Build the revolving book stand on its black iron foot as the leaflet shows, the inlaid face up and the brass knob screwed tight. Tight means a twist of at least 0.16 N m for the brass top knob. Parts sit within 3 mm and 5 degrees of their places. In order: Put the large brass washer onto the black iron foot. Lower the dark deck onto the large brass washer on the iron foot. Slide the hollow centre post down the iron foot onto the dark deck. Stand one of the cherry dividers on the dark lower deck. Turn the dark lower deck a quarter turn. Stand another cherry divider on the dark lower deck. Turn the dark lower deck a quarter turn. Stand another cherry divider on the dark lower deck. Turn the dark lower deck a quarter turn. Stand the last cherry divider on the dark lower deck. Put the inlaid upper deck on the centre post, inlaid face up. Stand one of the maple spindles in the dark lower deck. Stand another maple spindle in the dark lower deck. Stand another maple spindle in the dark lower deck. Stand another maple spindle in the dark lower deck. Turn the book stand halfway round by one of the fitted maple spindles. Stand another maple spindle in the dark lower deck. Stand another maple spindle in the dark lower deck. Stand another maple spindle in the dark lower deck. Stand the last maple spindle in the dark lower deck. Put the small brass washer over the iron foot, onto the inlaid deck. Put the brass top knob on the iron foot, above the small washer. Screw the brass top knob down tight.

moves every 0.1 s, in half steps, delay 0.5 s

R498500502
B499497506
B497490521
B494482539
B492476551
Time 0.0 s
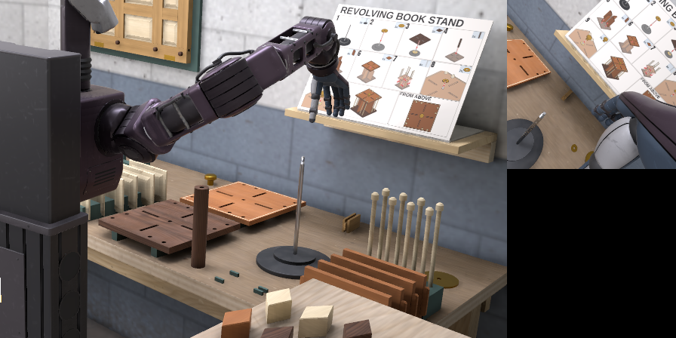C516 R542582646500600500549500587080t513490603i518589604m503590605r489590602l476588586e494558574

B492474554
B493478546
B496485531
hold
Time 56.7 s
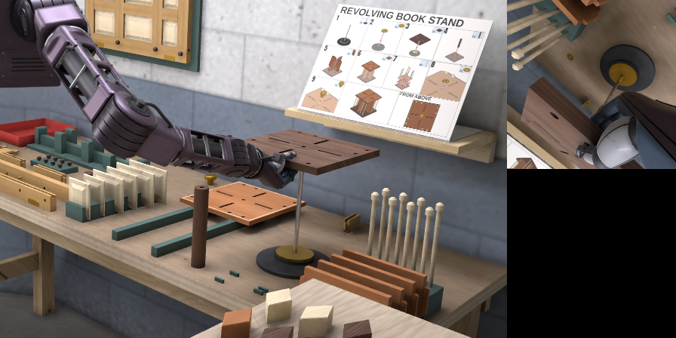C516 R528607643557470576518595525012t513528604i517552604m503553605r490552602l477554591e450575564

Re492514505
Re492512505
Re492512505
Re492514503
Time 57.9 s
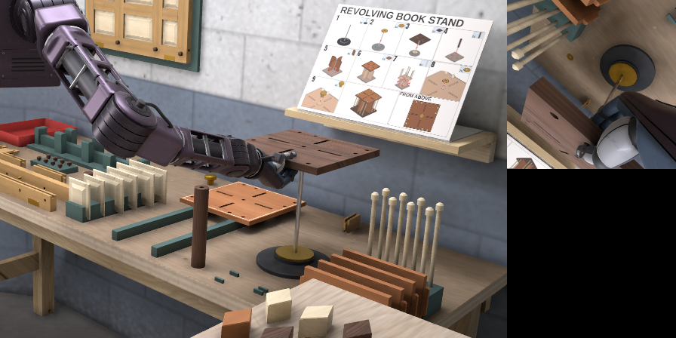C516 R528607643557470576518595524012t513528604i517552604m503553605r490552602l477554591e450575564

R498502504
R496508504
R496510504
R496512504
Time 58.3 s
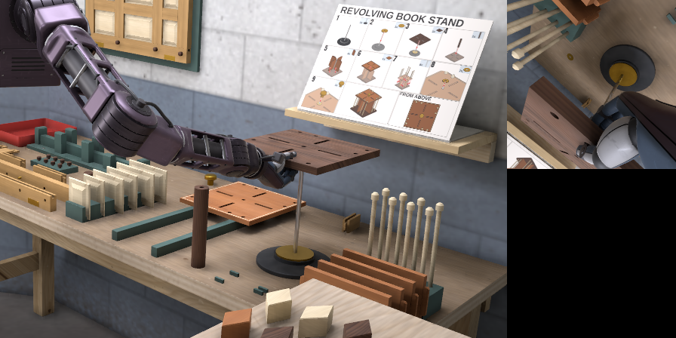C516 R528607643557470576518595525012t513528604i517552604m503553605r490552602l477553591e450575564

R496510504
R496504504
R498498504
hold
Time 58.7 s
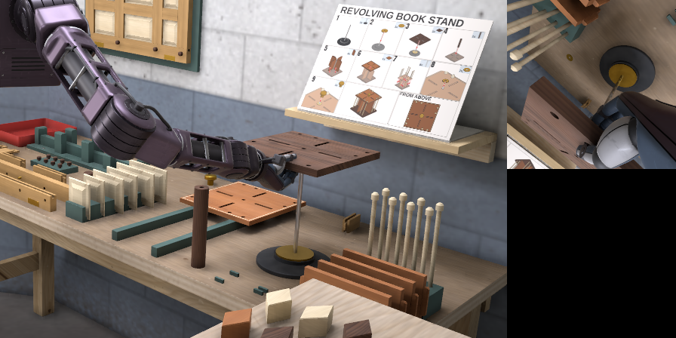C516 R528609643557469576518595525012t513528604i517552604m503553605r490552602l477553591e449578565

hold
hold
hold
hold
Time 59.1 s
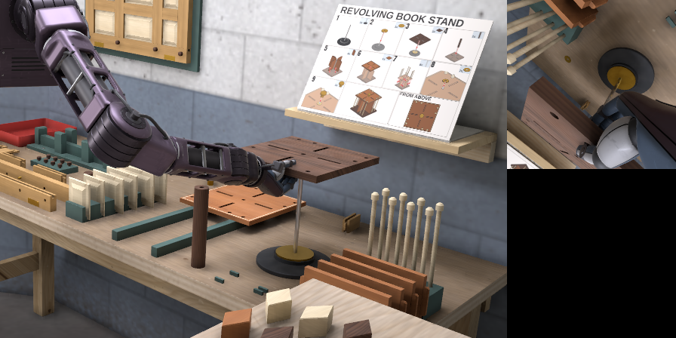C516 R528612642557470576518595524012t513528604i517552604m503553605r490552602l477553591e448581566

R494492506
R493490509
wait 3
R498506504
R498520504
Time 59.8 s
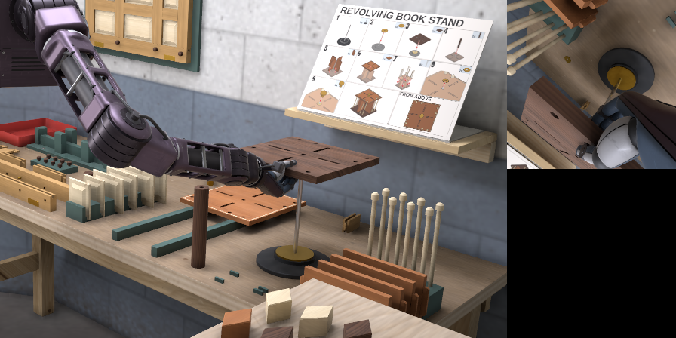C516 R528612643557470576518595524012t513528604i517552604m503553605r490552602l477553591e448580566

R496538504
R496550504
R496574504
R498592502
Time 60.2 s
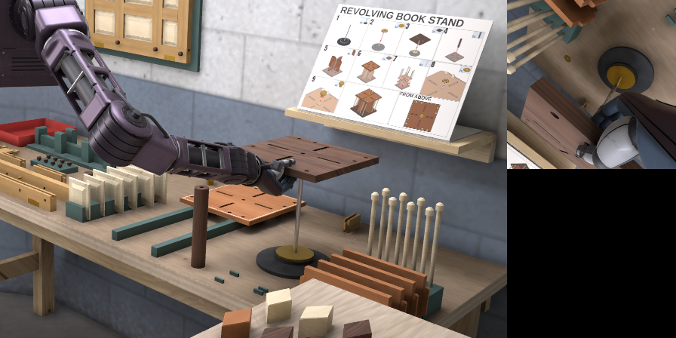C516 R528612643557469576518595524012t513528604i517552604m503553605r490552602l477553591e448580566

R496606500t500527487i500488496r500498499l500499500
R492622501496500504500t502535485i500491497m500498500
R490634503487500511500t503546483m500503503r500499500
R512510503500500502500t501553484i500498499
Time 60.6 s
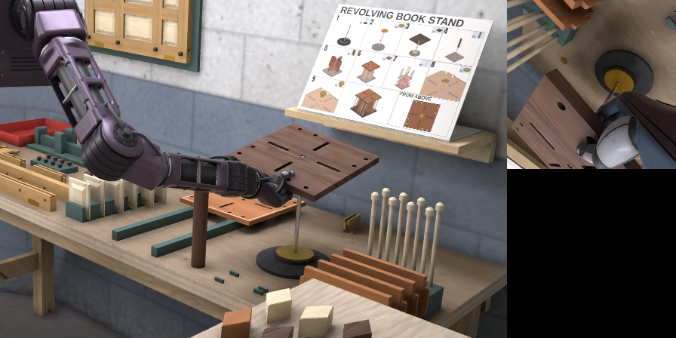C516 R528621644557468576519595526010t515529604i517553605m503550605r490549601l477553591e443592574

R510508503500500502500
Rr500499500
hold
Rr500499500
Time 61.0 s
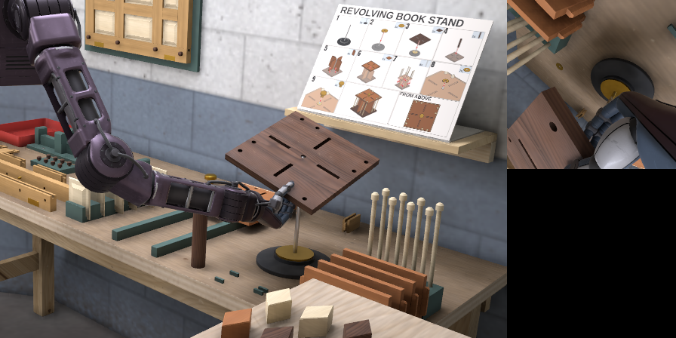C516 R529629643557466575521594526023t516505605i517540601m504541601r490547601l477552591e441598583

Rr500499500
R499520510r500499500
R499518510r500499500
R499516508r500499500
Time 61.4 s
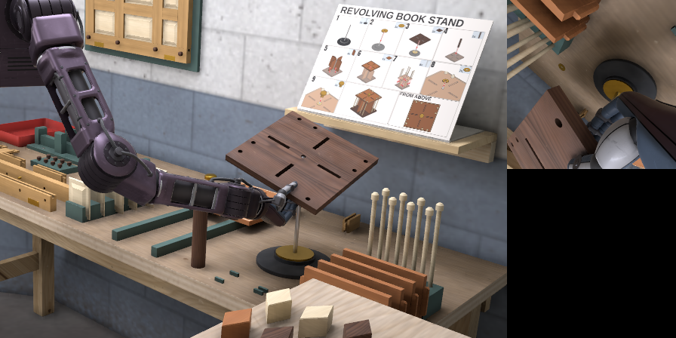C516 R530627642557466575521594527016t514512605i517540600m504542602r490546601l477552591e441598582

Rr500499500
R499516508r500499500
R499516508r500499500
R498514506r500499500
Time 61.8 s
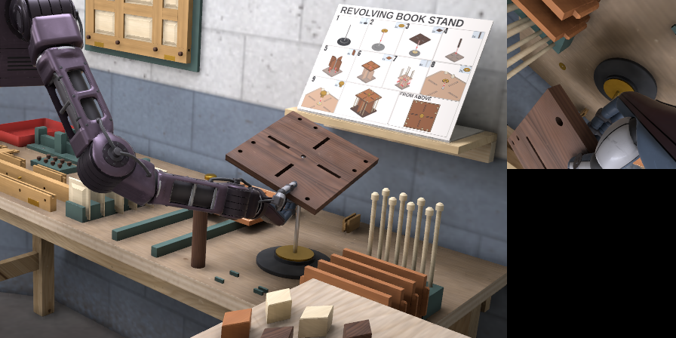C516 R530627642557465574521594528015t515513605i517540600m504542602r490545601l477552591e441598582

R498514506
R498514506
R499510508r500501500
R499502508
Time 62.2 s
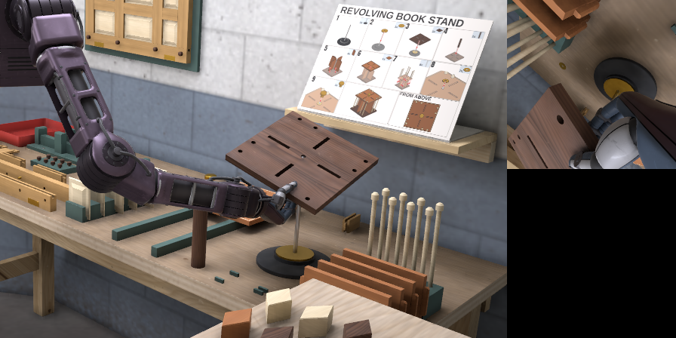C516 R530626642557465574521594528013t515516605i517541601m504542602r490544601l477552591e441597581

R499494508496498502500
R497488510494498502500t501536485i499494498r500499500
R497482510t501533486i499491496m500498498
R497476512496498502500t500530487i499488495m500495497
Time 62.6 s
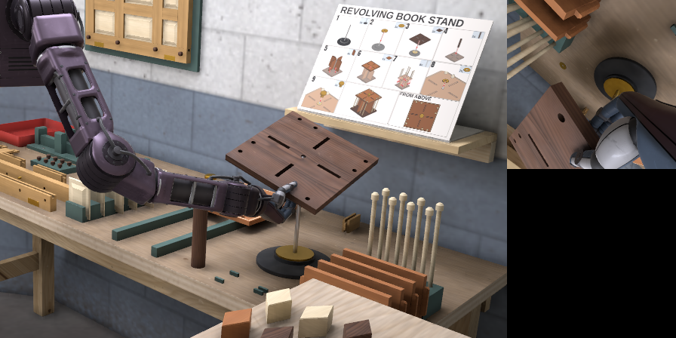C516 R530625642557466575521594527012t515518605i517543601m504542602r490544601l477552591e441597580

R499472512i500485493m500492496r500501500
R499468514t499527488
R497468516498500502500
R497468518r500498500
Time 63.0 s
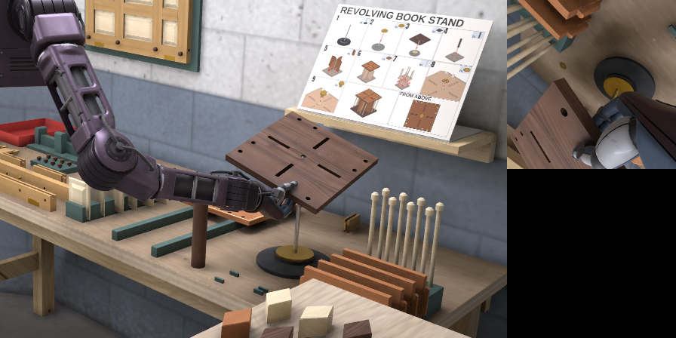C516 R529623641557468575520595526009t516526604i517550604m504546604r490544601l477552591e442593575

R499470518498498502500
R499470518
R501470516i501487495r500499500
R501480514500498500500
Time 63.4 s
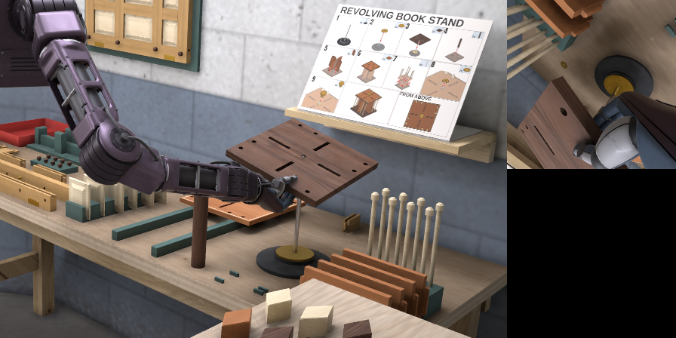C516 R529619641558470576518595524009t516526604i516549603m503547603r490545601l477552591e444588571

R501486514
Ri498489496m501489495r501496498
hold
hold
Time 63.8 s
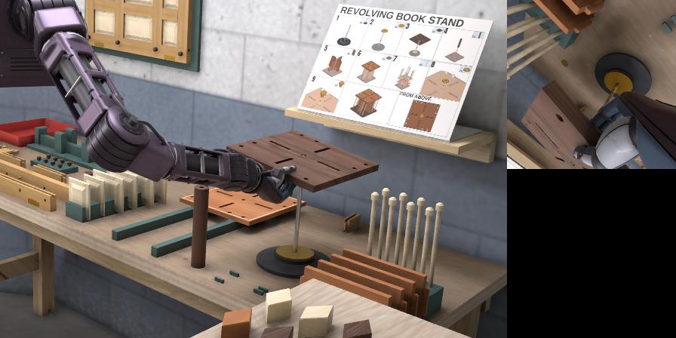C516 R528614642558472577517596523011t514525604i517548603m503548604r489546602l477552591e448581567

R501490514t502529488r501494498
R503490512
hold
R503492512
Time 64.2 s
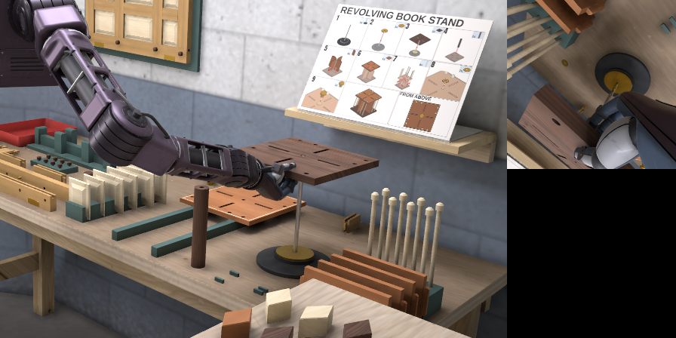C516 R528614642557473577516596522011t514525604i518548603m503549604r490548602l477552591e449579566

R501494514
R501498514
R501500514
R501504514
